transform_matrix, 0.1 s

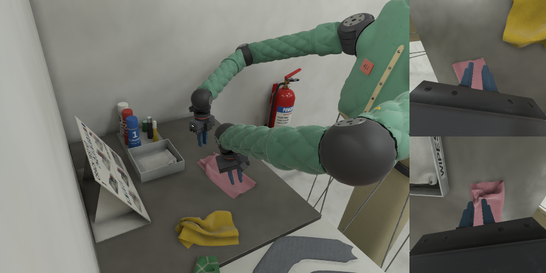R 704 -224 113, -4 6 -100, -82 -58 0, 18. L 624 37 115, -24 -1 -97, 97 -1 -24, 20. Base. Camera 915 818 838, -17 -82 -55, -98 18 3
right matrix: 0.576 -0.816 -0.042 0.704 -0.814 -0.578 0.059 -0.224 -0.073 0.001 -0.997 0.113; gripper: 0.018
left matrix: 0.008 0.970 -0.245 0.624 1.000 -0.012 -0.015 0.037 -0.017 -0.245 -0.969 0.115; gripper: 0.020
base: 0.000 0.000 0.000

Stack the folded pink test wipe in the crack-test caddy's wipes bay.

right matrix: 0.631 -0.774 -0.056 0.703 -0.771 -0.634 0.060 -0.221 -0.081 0.005 -0.997 0.113; gripper: 0.024
left matrix: 0.069 0.974 -0.216 0.617 0.998 -0.069 0.006 0.028 -0.009 -0.216 -0.976 0.113; gripper: 0.024
